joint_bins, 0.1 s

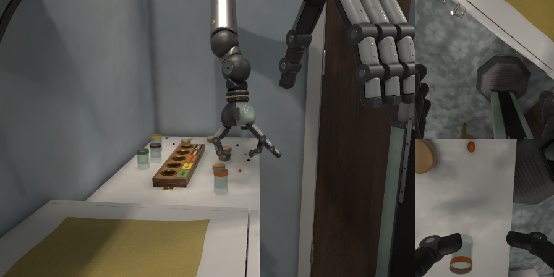R joints 61 75 -124 122 -24 -26 -32, 251 -298 69, 6 21 -98, -84 54 6, 46, tips 0 -33 130, 23 99 132, 0 30 130, -23 99 132. L joints 107 47 -114 124 -75 4 -105, 432 220 321, 0 0 -100, 0 -100 0, 126, tips 0 76 145, 23 -74 147, 0 -74 147, -23 -74 147. Torso joints 885. Base. Camera 711 522 360, -40 -88 -25, -91 41 -2

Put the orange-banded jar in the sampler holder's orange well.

128 128 128 128 128 128 128 92 128 128 128 128 128 128 128 128 128 128 128 128 128 128 128 128 128 128 128 255 128 128 128 128 128 128 128 128 128 128 128 128 128 128 128 128
